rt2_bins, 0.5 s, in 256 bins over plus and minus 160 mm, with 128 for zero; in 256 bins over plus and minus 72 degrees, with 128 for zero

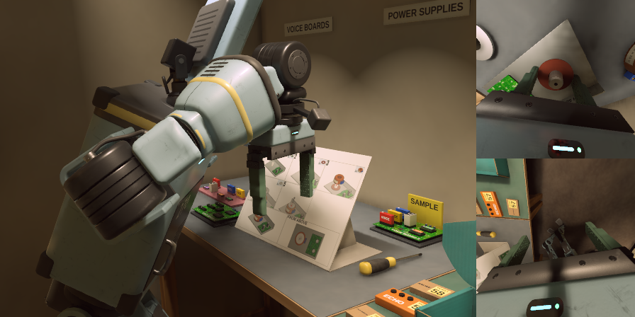R 368 -370 298, 0 0 -100, -57 -82 0, 110. L 327 664 19, 1 0 -100, 13 99 0, 65. Base. Camera 415 -1121 518, -15 97 -20, 99 15 -5

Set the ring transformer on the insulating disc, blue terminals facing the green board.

0 128 128 128 128 128 128 0 128 128 133 128 128 128 77 128 128 128
